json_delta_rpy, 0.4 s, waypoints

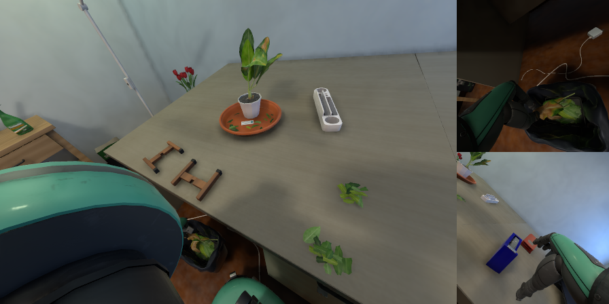R 409 -452 879, 52 16 -84, 74 40 54, 96, tips 15 -12 123, 21 106 124, 4 106 125, -13 107 122, -28 104 102. L 139 514 376, -18 -10 -98, -70 -69 20, 0, tips 15 -38 124, 16 -52 126, 7 -45 63, -10 -43 56, -22 -42 51. Base. Head 43 31. Camera 197 61 1148, 43 58 -69, 65 -73 -21

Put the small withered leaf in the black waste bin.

{"right": {"position": {"x": -0.2, "y": 0.0, "z": -1.0}, "rotation": {"roll": 0.1, "pitch": 0.0, "yaw": 0.0}, "thumb": {"thumb_x": 0.0, "thumb_y": 0.1, "thumb_z": 0.0}}, "left": {"position": {"x": 0.9, "y": -0.4, "z": -83.7}, "rotation": {"roll": 0.4, "pitch": 0.3, "yaw": 0.0}, "thumb": {"thumb_x": 1.8, "thumb_y": -11.9, "thumb_z": -3.9}, "index": {"index_x": 2.3, "index_y": 11.3, "index_z": -4.2}, "middle": {"middle_x": 0.0, "middle_y": -0.1, "middle_z": -0.1}, "ring": {"ring_x": -0.2, "ring_y": -0.3, "ring_z": -0.3}, "little": {"little_x": 0.6, "little_y": 0.4, "little_z": 0.3}}, "base": {"forward": 0.3, "left": 0.1, "turn_left": 0.0}}
